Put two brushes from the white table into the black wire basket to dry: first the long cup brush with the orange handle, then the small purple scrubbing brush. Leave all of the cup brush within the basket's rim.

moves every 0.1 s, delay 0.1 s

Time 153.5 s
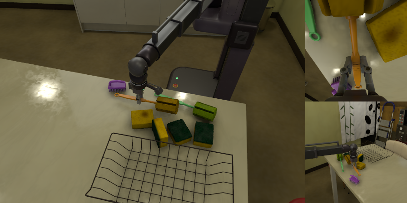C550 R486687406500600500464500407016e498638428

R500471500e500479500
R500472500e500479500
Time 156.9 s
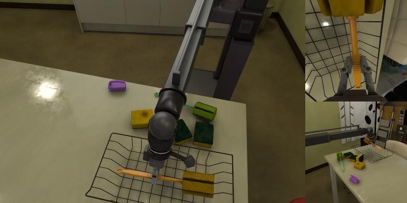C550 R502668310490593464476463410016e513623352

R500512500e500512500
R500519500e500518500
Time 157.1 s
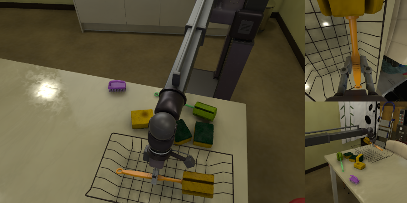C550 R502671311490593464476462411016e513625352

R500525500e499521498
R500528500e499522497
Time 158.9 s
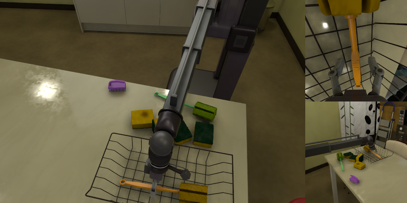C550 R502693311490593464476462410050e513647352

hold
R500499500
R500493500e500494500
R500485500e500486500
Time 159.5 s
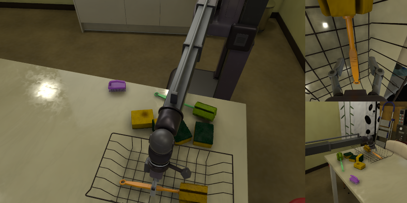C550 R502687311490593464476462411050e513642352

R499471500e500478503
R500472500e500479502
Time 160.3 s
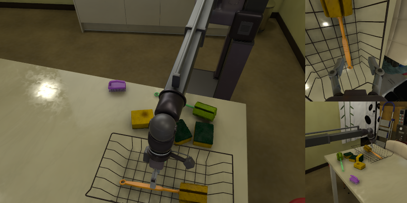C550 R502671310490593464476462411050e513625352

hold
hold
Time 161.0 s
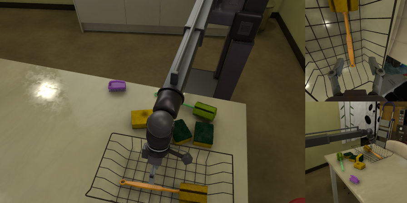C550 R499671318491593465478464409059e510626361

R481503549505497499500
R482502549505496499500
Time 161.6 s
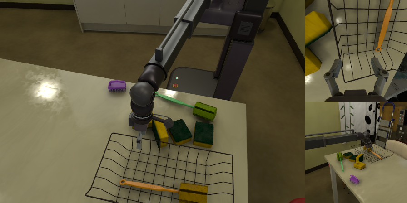C550 R488673351496597474484474405060e498626388

R481502549505496500500
R481502550505496499500
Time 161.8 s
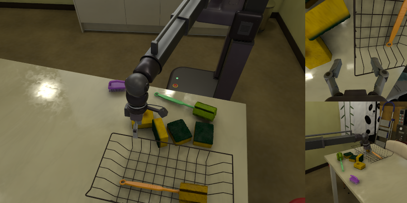C550 R484673362497597478487477403060e495626397

R480501550505497500500
R480501549505497500500
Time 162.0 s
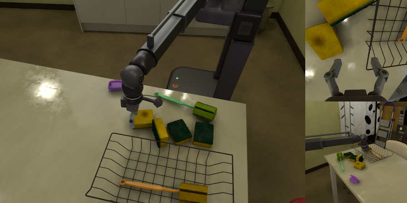C550 R479674376498598482490482402060e491626407

R480501549505496500500
R480501549504496500500
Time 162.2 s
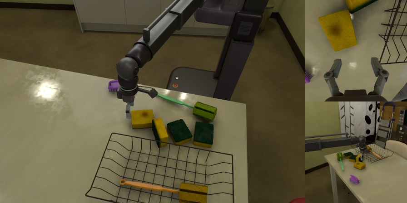C550 R476674384499599485493485401060e487626416

R480501550505497500500
R480501550505497500500
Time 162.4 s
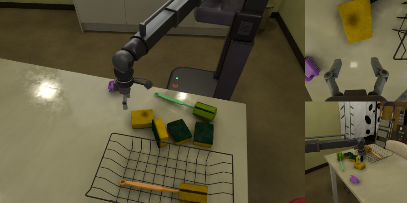C550 R471674395499599488495488401060e483626425

R480501549505496500500
R478501550505496500500
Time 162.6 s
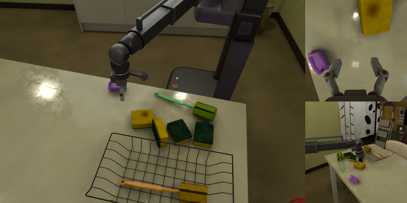C550 R467674406500600491498491400060e480626434

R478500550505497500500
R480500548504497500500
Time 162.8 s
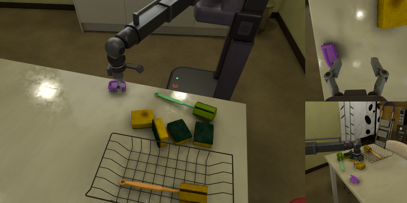C550 R463674418500600495501495400060e476626443

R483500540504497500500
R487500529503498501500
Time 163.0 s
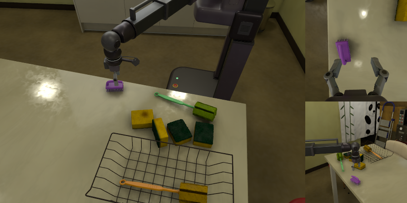C550 R459674428500600498503498400060e473626450

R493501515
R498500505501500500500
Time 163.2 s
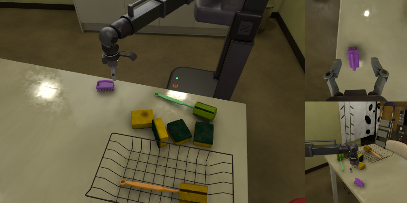C550 R456674434500600499505499400060e472626453

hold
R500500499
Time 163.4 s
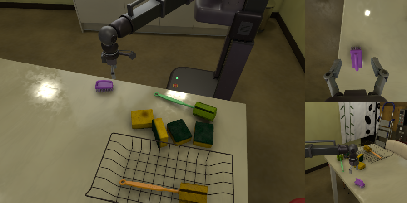C550 R456674434500600500505500400060e472626453

R497500499
R481500499
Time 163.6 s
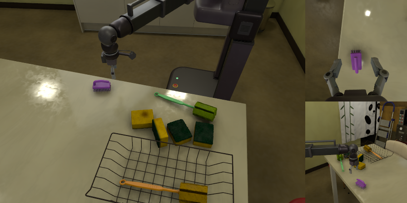C550 R456674434500600500504500400060e471626453

R465500499
R457501499
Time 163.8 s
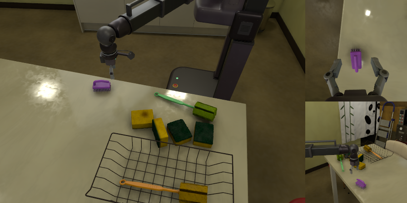C550 R451674434500600500504500400060e464626453

R460500500
R476500500
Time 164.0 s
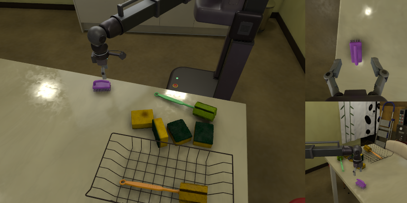C550 R441675434500600500504500400060e456626452

hold
hold
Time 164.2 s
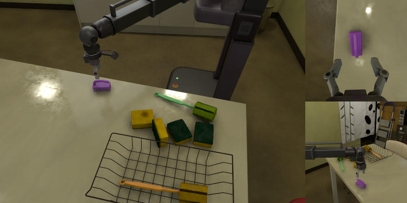C550 R437675434500600500504500400060e454626452

R501499500
R500500500
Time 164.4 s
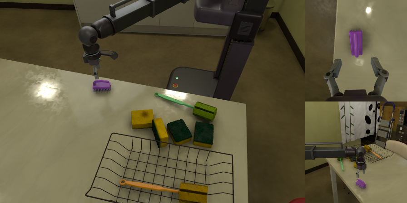C550 R437675434500600500504500400060e454626452

R500505500e500505500
R500513500e500513500
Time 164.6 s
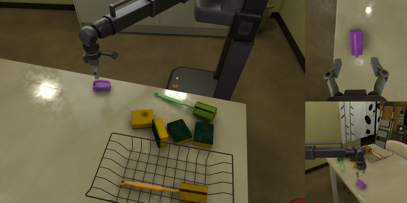C550 R437675434500600500504500400060e454626452

R500521500e500519500
R500525500e500522500
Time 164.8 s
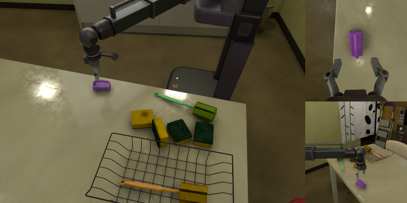C550 R437678434500600500504500400060e454631452

R500525500e500522500
R500521500e500521500
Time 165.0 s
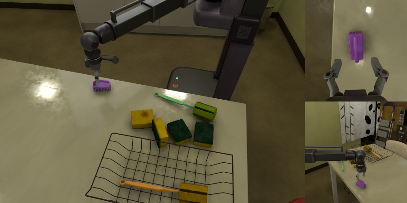C550 R437683434500600500504500400060e454636452

R500514500e500514500
hold
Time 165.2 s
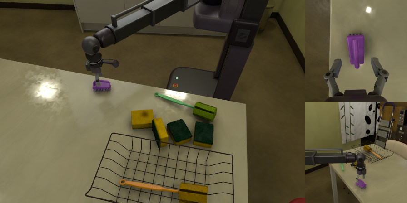C550 R437688434500600500504500400060e454640452

R500499500
hold
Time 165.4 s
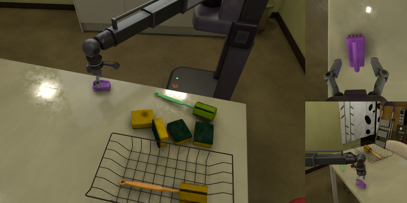C550 R437688434500600500504500400060e454639452

hold
R500500500500500500460
R500499500500500500460
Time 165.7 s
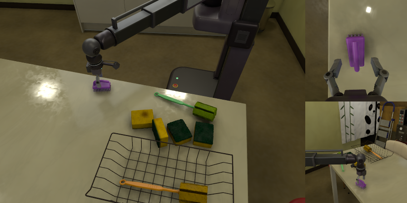C550 R437688434500600500504500400060e454639452

R500500500500500500460
R500500500500500500460
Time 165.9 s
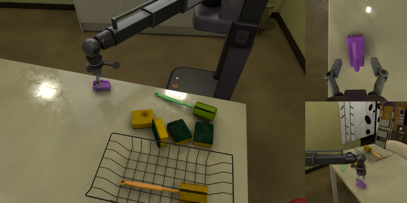C550 R437688434500600500504500400052e454639452

R500500500500500500460
R500499500500500500467
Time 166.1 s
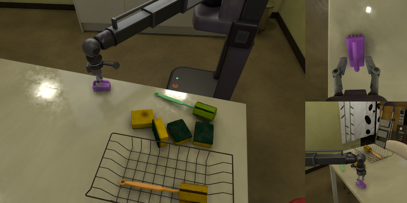C550 R437688434500600500504500400026e454639452

hold
hold
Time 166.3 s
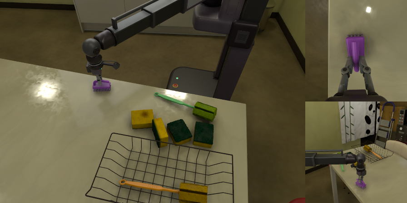C550 R437688434500600500504500400011e454639452

hold
hold
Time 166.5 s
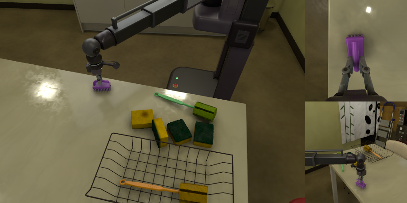C550 R437688434500600500504500400010e454639452

R499499500
R499493500e500493501
R500485501e500485501
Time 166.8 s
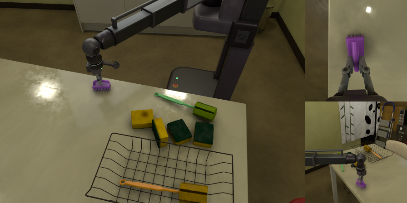C550 R437687434500600500504500400010e454638452

R501478501e500480501
R500473500e500478500
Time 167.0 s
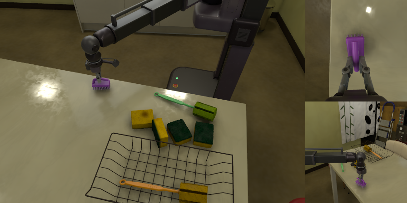C550 R437682434500600500504500400010e454634452

R500472500e500478500
R500471500e500479500
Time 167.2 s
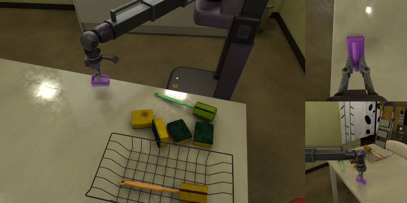C550 R437677434500600500504500400010e454629452

R500472500e500479500
R500471500e500479500
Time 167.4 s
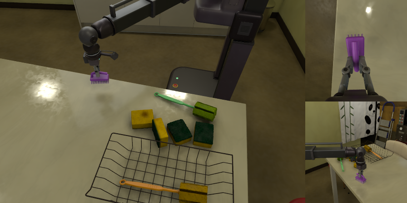C550 R437672434500600500504500400010e454624452

R500472500e500479500
R500476500e500479500
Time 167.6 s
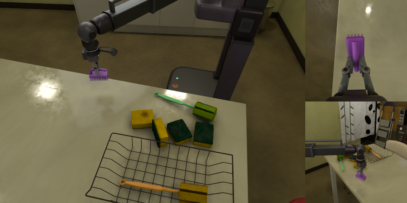C550 R437667434500600500504500400010e454619452

R500483500e500483500
hold
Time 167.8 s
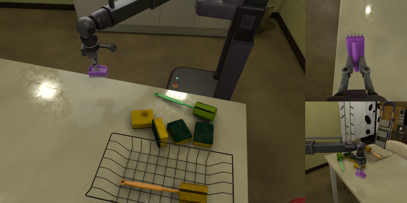C550 R437663434500600500504500400010e454614452

hold
hold
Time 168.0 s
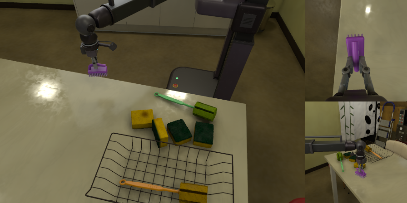C550 R437663434500600500504500400010e454614452

hold
hold
R506500489
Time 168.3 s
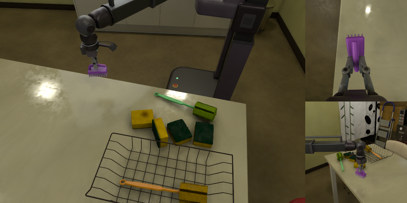C550 R437663434500600500504500400010e454614452

R513500477500501500500
R520500466500503500500
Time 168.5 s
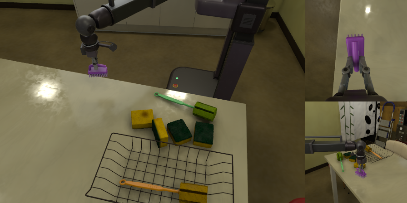C550 R439663431500600500504500400010e456614447

R524500458499503500500
R525500455499503500500
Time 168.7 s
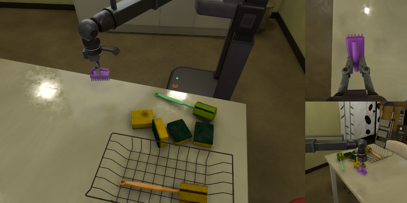C550 R444663422500600500502500400010e461614439

R526500454499504500500
R527500455499504500500
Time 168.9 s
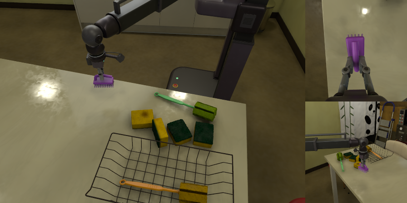C550 R449663412500600499499499400010e465614430

R526500455499503500500
R526500455499503499500
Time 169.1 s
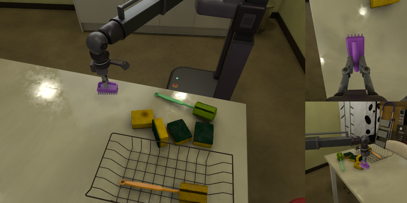C550 R455663402499600499496499400010e470614420

R526500455499503499500
R526500455500503500500
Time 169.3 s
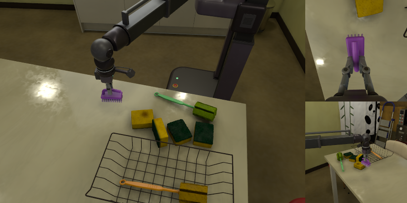C550 R460663391500600498494498400010e475614411

R526500455500503500500
R526500455499503500500
